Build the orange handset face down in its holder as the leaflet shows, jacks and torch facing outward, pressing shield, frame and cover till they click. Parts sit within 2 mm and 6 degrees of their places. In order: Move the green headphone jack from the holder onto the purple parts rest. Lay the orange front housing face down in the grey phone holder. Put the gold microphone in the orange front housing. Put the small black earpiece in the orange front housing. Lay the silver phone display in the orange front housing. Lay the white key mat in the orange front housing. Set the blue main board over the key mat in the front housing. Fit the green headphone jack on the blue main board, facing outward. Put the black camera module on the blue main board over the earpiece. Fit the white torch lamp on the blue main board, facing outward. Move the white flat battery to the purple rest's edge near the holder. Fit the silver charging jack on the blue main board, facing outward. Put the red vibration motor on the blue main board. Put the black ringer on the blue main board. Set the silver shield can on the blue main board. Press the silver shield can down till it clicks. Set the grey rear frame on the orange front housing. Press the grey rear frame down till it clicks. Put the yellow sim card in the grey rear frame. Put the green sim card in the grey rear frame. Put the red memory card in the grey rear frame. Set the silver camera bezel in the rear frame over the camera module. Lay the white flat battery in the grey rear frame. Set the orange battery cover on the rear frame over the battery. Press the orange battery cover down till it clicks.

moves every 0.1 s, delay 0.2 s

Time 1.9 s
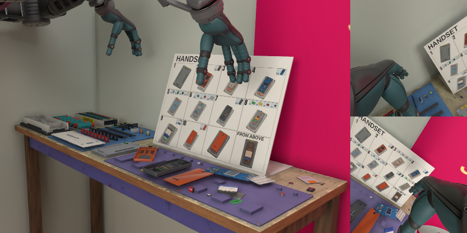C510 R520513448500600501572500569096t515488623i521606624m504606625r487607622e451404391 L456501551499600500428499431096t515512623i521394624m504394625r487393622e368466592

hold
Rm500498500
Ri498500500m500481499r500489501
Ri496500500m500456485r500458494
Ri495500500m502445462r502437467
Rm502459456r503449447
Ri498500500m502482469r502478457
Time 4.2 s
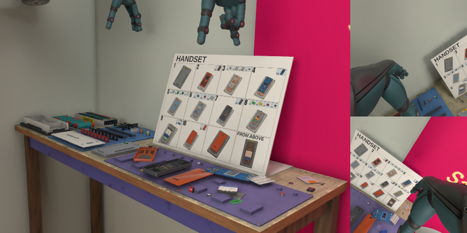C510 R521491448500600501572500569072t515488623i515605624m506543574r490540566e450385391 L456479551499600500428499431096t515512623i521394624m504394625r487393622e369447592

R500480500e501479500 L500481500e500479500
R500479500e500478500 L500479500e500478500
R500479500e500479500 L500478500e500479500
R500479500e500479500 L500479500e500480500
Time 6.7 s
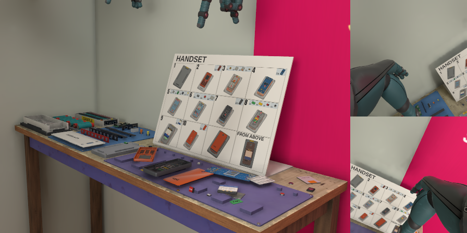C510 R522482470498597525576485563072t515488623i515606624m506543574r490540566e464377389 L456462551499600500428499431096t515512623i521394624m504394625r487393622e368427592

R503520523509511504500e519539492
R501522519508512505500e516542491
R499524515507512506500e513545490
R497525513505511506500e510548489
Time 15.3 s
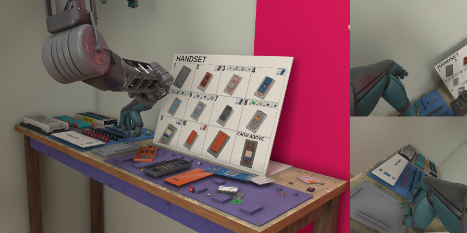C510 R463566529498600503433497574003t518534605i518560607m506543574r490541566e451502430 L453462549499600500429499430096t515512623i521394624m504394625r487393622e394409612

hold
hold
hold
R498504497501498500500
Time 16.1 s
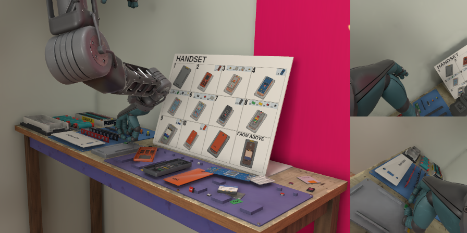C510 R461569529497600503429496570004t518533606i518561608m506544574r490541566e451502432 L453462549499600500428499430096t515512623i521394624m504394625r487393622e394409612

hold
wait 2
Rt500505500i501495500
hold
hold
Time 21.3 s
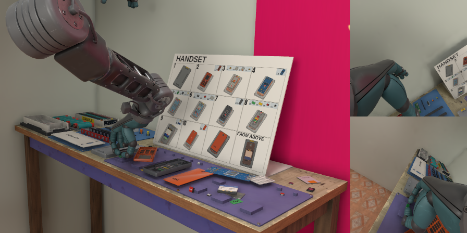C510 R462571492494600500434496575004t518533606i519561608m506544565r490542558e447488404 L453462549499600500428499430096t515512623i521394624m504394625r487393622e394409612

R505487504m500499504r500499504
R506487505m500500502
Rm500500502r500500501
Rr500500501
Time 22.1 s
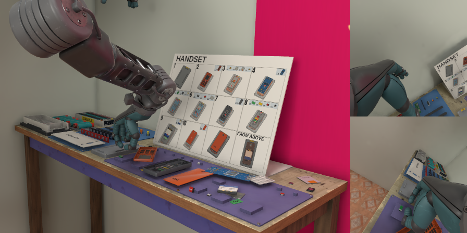C510 R464566494494600499434496575004t518533606i518561608m506543574r490540566e448487404 L453462549499600500428499430096t515512623i521394624m504394625r487393622e394409612

Re534485492
Re537482493
Re537482496
R500500501e535482498
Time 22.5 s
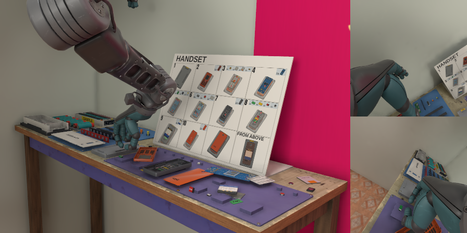C510 R464566494494600499433496575004t518533606i518561608m506543574r490540566e456484402 L453462549499600500428499430096t515512623i521394624m504394625r487393622e394409612

Re534482501
Re532482503
Re530483504
Re527484505
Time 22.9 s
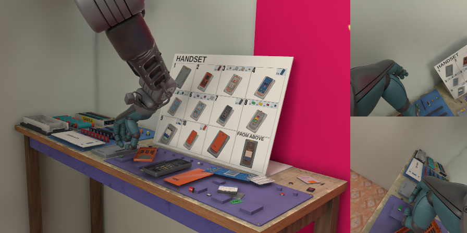C510 R464565494493600499434496575004t518533606i518561608m506543574r490540566e471477401 L453462549499600500428499430096t515512623i521394624m504394625r487393622e394409612

R501500500e525485506
Re523486507
Re521487508
Re519488508
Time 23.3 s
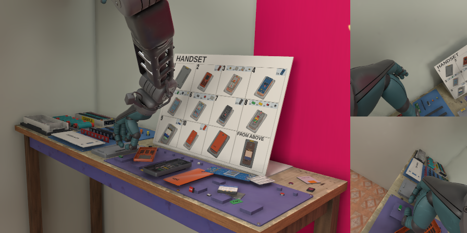C510 R464566494493600499434496575004t518533606i518561608m506543574r490540566e485469404 L453462549499600500428499430096t515512623i521394624m504394625r487393622e394409612

Re517489508
Re516489508
Re515490509
Re514491509
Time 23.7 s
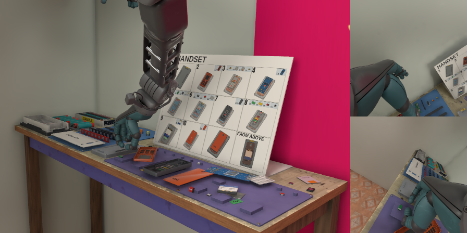C510 R464566494493600499434496575004t518533606i518561608m506543574r490540566e490465407 L453462549499600500428499430096t515512623i521394624m504394625r487393622e394409612

R500500501e513492509
Re513491509
R502499500500504500500t499491500i499510499e510491506
R504497500499512499500t497480506i497520504e505490499
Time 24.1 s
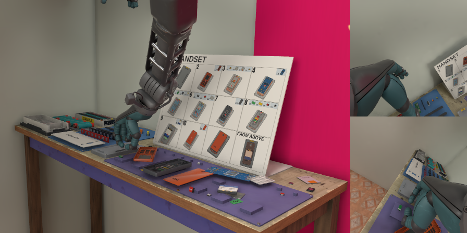C510 R464566494493600499434496575004t518533606i518561608m506543574r490540566e498460412 L453462549499600500428499430096t515512623i521394624m504394625r487393622e394409612

R504496500498520499500t497483505
R503497501499523499500t498489503
R504497502499524500500
R504498502499524500500t500498500
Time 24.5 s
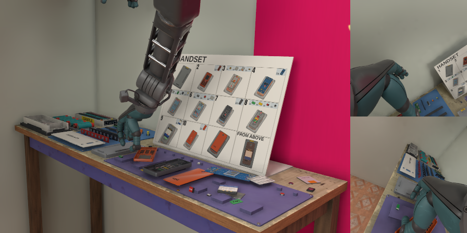C510 R465565494494600499450498586031t515515611i515580612m506544574r490540566e499457411 L453462549499600500428499430096t515512623i521394624m504394625r487393622e394409612

R505499501498525499500
R505500500498527499500e475510481
R506499501498529499500e471513481
R507499502499531498500e464517481
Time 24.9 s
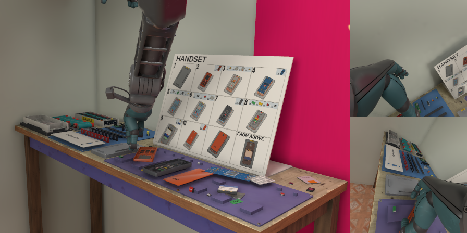C510 R467564495494600499483500598035t515512611i515581612m506544574r490540566e492459404 L453462549499600500428499430096t515512623i521394624m504394625r487393622e394409612

R506500502498532498500
R506500502498532498500
R507500502498532498500
R506501501498532498500
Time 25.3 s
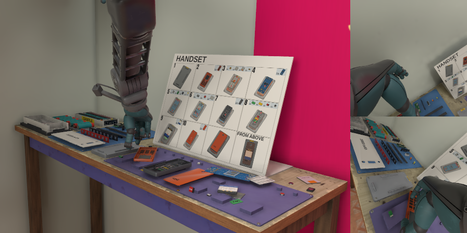C510 R470564495495600499526503596035t515512611i515581612m506544574r490540566e479465397 L453462549499600500428499430096t515512623i521394624m504394625r487393622e394409612

R506501501499532498500
R506501502499531498500
R505501503498531498500e451526513
R505501504498531498500e454526518
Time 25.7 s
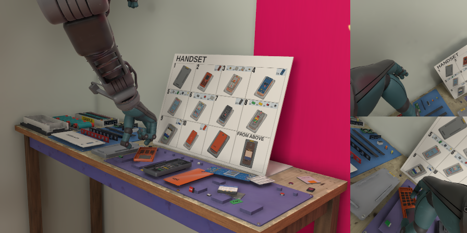C510 R473563496496600499566503575035t515512611i515581612m506544574r490540566e459475394 L453462549499600500428499430096t515512623i521394624m504394625r487393622e394409612

R505501504499531498500
R506502502499532499500
R505503502498531499500
R505503503498529498500e471520531
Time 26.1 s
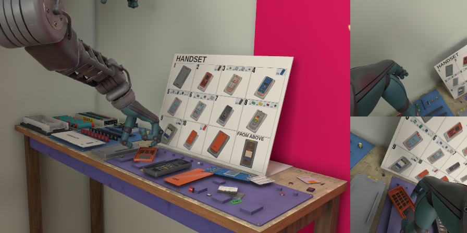C510 R476564497498600499592503538035t515512611i515581612m506544574r490540566e439485400 L453462549499600500428499430096t515512623i521394624m504394625r487393622e394409612

R504503504499524498500e485515525
R503503502500517499500e493510518
R502502501
hold
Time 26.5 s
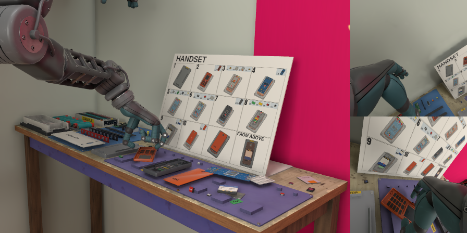C510 R478565498499600499600501500035t515512611i515581612m506544574r490540566e427493412 L453462549499600500428499430096t515512623i521394624m504394625r487393622e394409612

R500500500499500500500
hold
hold
R501505500502500498500
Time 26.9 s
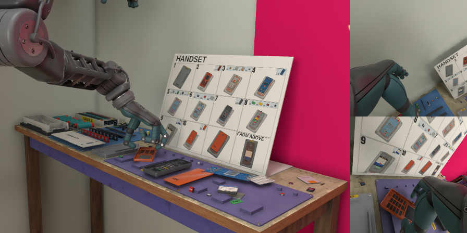C510 R478565498498600498600501496035t515512611i515581612m506544574r490540566e426495414 L453462549499600500428499430096t515512623i521394624m504394625r487393622e394409612

R501510500504501497500
R499511499
R499507500501500499500
R500504500
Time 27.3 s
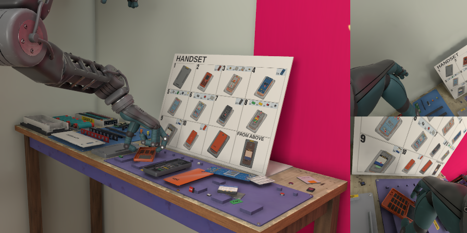C510 R479568498501600501600499495035t515512611i515581612m506544574r490540566e425494414 L453462549499600500428499430096t515512623i521394624m504394625r487393622e394409612

hold
hold
Rt501505496i501496496
hold
Ri501496496
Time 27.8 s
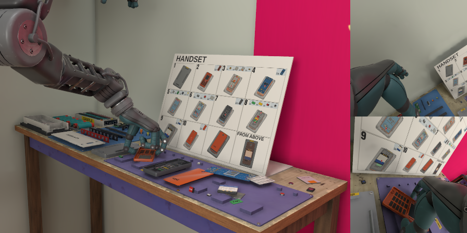C510 R479569498501600502600499496035t515512611i515581612m506544574r490540566e425494414 L453462549499600500428499430096t515512623i521394624m504394625r487393622e394409612

Rt499499501i500499500
Rt499501501i500498500m500500498r500500498
Rt500502501i500497500m500500497r500500497
Rt501503500m500500497
Rm500500497r500500497
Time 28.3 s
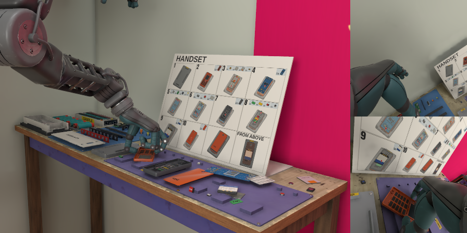C510 R479569498501600501600499496030t515516608i516577608m506544573r490540565e425494414 L453462549499600500428499430096t515512623i521394624m504394625r487393622e394409612

R500499500i500497499m500500497r500500497
R500497500m500500497
R500492500m500500497r500501498
R500487500t500505498i500496499r500501498
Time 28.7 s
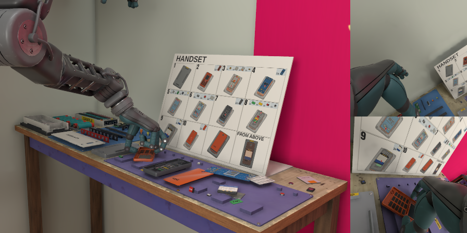C510 R479569498501600501600499496029t516516608i516577608m506544569r490540561e425494414 L453462549499600500428499430096t515512623i521394624m504394625r487393622e394409612

R500487500m500500497r500501498
Rt500506497i501495498r500501498
Rt500506498m500501497r500501498
Ri501494498r500501498
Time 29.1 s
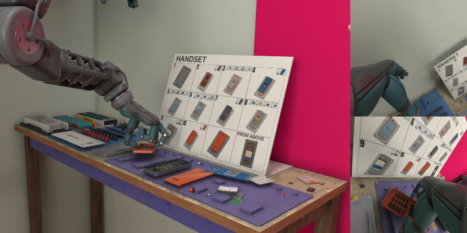C510 R479565498501600501600499496029t516516608i516577608m506544566r490542559e425494413 L453462549499600500428499430096t515512623i521394624m504394625r487393622e394409612

Rt500505499m500501498r500501498
R499498502500495500500
R496496504500486501500
R493495505499477501500
R491496506499471501500e532487477
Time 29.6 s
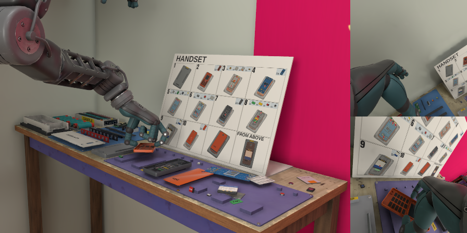C510 R478564498501600502600499498029t516517607i516577608m506545563r490543556e425493413 L453462549499600500428499430096t515512623i521394624m504394625r487393622e394409612

R490498508499468501500e539486477
R491499508500468502500
R491499508500468502500
R491499508500468502500
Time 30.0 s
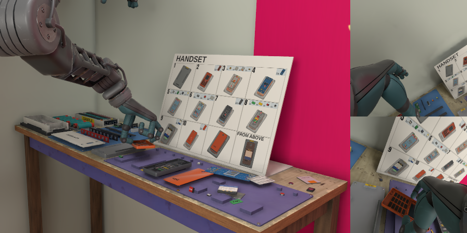C510 R475563500500600500593500536029t516517607i516577608m506545563r490543556e437489404 L453462549499600500428499430096t515512623i521394624m504394625r487393622e394409612

R491500508500468502500
R491500508500468503500
R490501508500468503500
R491501509501468503500
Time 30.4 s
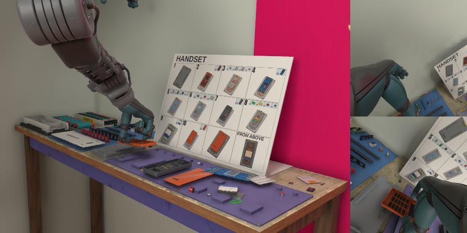C510 R471563504499600498568502574029t516517607i516577608m506545563r490543556e454483400 L453462549499600500428499430096t515512623i521394624m504394625r487393622e394409612

R491501509501468503500
R491501508501468503500
R491502508501468504500
R491502509501468504500
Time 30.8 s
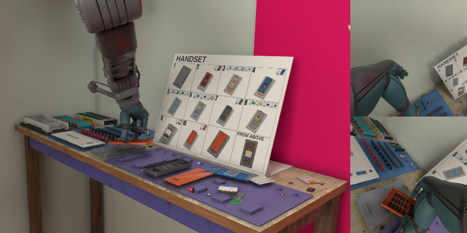C510 R466563507496600497527504596029t516517607i516577608m506545563r490543556e473477402 L453462549499600500428499430096t515512623i521394624m504394625r487393622e394409612

R492502509501468503500
R491503509501468503500
R490504509501468504500
R490505510501467504500
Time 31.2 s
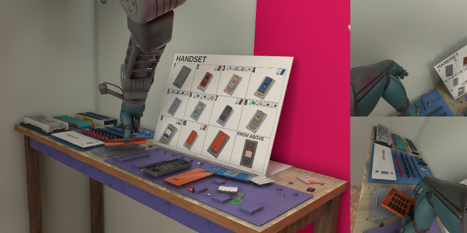C510 R462564510494600496481503598029t516517607i516577608m506545563r490543556e489472412 L453462549499600500428499430096t515512623i521394624m504394625r487393622e394409612

R491505509501470504500
R492506508501476503500
R494505505501485502500
R497502502500493501500
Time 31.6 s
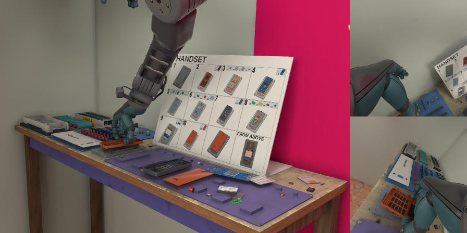C510 R458566513492600494440500580029t516517607i516577608m506545563r490543556e499471425 L453462549499600500428499430096t515512623i521394624m504394625r487393622e394409612

R499500500500498501500
R500500500
hold
hold
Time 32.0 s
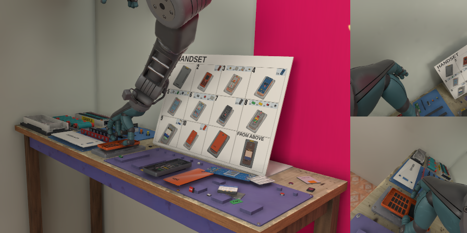C510 R456567514491599494430498571029t516517607i516577608m506545563r490543556e499472429 L453462549499600500428499430096t515512623i521394624m504394625r487393622e394409612

R500503500499500500500
R500505500
R500505501
R500503500
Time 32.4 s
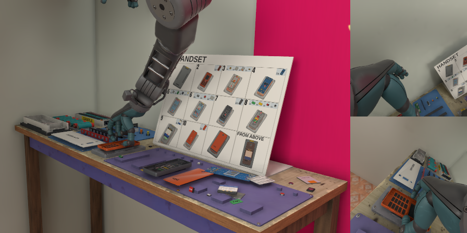C510 R456568514491599493430499571029t516517607i516577608m506545563r490543556e499473429 L453462549499600500428499430096t515512623i521394624m504394625r487393622e394409612

hold
hold
hold
Rt500503499i500497499
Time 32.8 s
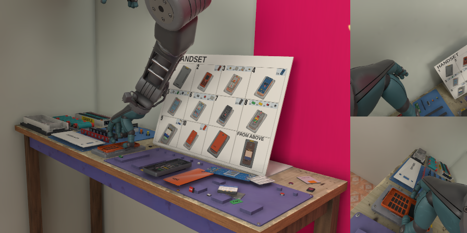C510 R456569514491599493430499571029t516517607i516577608m506545563r490543556e499474430 L453462549499600500428499430096t515512623i521394624m504394625r487393622e394409612

Rt500499500i500499500
Rt500498501i500502502
Rt499496503i499504504
Rt499496503i499503503m500499502r500499502
Rt499498502m500499505r500499505
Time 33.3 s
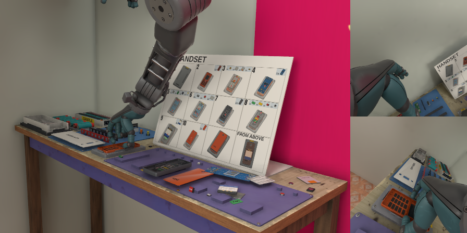C510 R456569514491599493430499571031t516515608i516578609m506545563r490543556e499474430 L453462549499600500428499430096t515512623i521394624m504394625r487393622e394409612

R500500500t499498501m500499505r500499505
R500498500m500500504r500499503
R500493500
R500487500m500500502r500499501
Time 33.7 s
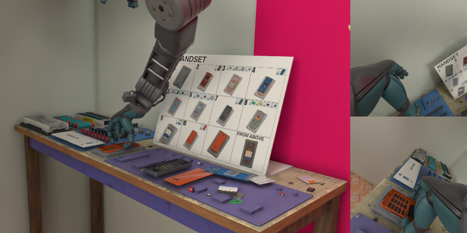C510 R456569514491599493430499571034t515513610i515581611m506544568r490542561e499473430 L453462549499600500428499430096t515512623i521394624m504394625r487393622e394409612

R500487500m500500503r500499503
R500492500t500501500m500500504r500499504
hold
Rm500500502r500500502
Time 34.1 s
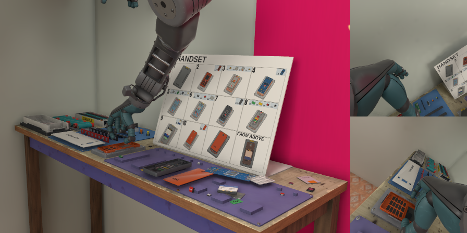C510 R456565514491599493430499571035t515512610i515581611m506544571r490541563e500472429 L453462549499600500428499430096t515512623i521394624m504394625r487393622e394409612

hold
R505497493501499500500t502511496i502489496m500500501r500500501
R513491479502498499500i502488496
R521489464504497498500t502509497
R526492454505496497500t501508499i501489500
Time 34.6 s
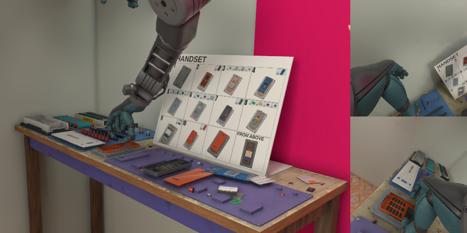C510 R457564513491599493429498571030t515515610i515578611m506544573r490540566e500471427 L453462549499600500428499430096t515512623i521394624m504394625r487393622e394409612

R529496450505496497500i501495500
R530498449505495497500t501505500i501495500
R530500449505495497500t500502500
R530502449506495497500t499497499i500496499m500500499r500500499
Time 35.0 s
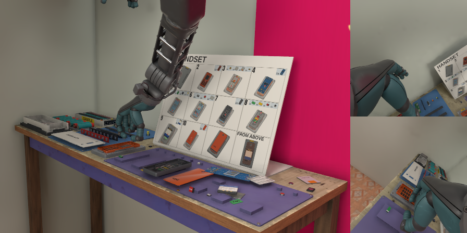C510 R467560497495600499426496567011t517528607i518564608m506544574r490540566e501458414 L453462549499600500428499430096t515512623i521394624m504394625r487393622e394409612

R530504449506495496500t500499500i500498500m500500501r500500501
R530505449505495496500t500503500m500500501r500500501
R529505450505495496500m500500501
R529506450505495497500t500502500r500500499
